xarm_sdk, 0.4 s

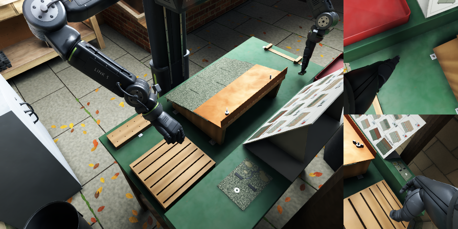R 370 -381 1001, -1 1 -100, 96 29 0, 29, tips 12 10 104, 13 68 105, 5 36 62, -8 34 56, -18 33 50. L 372 366 919, -69 -38 -61, -64 -8 77, 25, tips 47 -87 63, 22 -121 81, 4 -128 86, -15 -121 82, -33 -103 72. Base. Camera 724 -628 1625, -53 38 -76, 65 76 -8
right.set_servo_cartesian([370.4, -381.3, 1001.4, -179.8, -0.4, 106.9])
right.set_gripper_position(310)
right.move_thumb(12.2, 10.2, 104.4)
right.move_index(12.8, 68.1, 105.2)
right.move_middle(5.4, 36.3, 62.5)
right.move_ring(-8.4, 33.6, 55.5)
right.move_little(-17.5, 33.0, 49.8)
left.set_servo_cartesian([372.5, 366.3, 919.4, 128.7, -10.5, -69.6])
left.set_gripper_position(260)
left.move_thumb(46.9, -87.1, 62.5)
left.move_index(22.2, -120.5, 81.4)
left.move_middle(4.0, -128.1, 85.8)
left.move_ring(-14.8, -121.3, 82.0)
left.move_little(-33.2, -103.1, 72.0)
base.move(0.0, 0.0, 0.0)

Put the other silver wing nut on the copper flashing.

right.set_servo_cartesian([370.6, -381.2, 1001.3, -179.8, -0.4, 106.9])
right.move_thumb(12.2, 10.3, 104.4)
right.move_index(12.8, 68.2, 105.2)
right.move_middle(5.4, 36.1, 61.6)
right.move_ring(-8.5, 33.5, 54.8)
right.move_little(-17.3, 33.0, 50.0)
left.set_servo_cartesian([372.6, 366.3, 919.4, 128.7, -10.5, -69.6])
left.set_gripper_position(525)
left.move_thumb(24.3, 3.8, 104.9)
left.move_index(13.0, -90.1, 103.5)
left.move_middle(4.7, -36.8, 66.7)
left.move_ring(-8.6, -33.0, 62.1)
left.move_little(-18.6, -33.6, 60.3)
base.move(-0.2, 0.1, 0.0)
